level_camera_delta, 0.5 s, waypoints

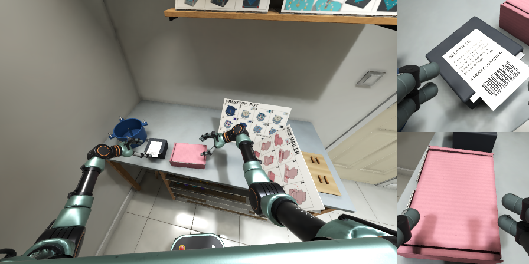R 26 645 465, -80 59 8, 0 -13 99, 80, tips 0 -52 145, 12 46 146, -12 43 146. L -333 650 462, 43 65 63, 66 25 -71, 89, tips 0 75 145, 12 -30 147, -12 -33 147. Base. Head -3 48. Camera 1580, 0 75 67, 100 0 0

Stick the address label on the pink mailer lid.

R500500500500500500483t500509500i500491500m500491500 L487501476536533512473t500481502i500514498m500516498 B500500500
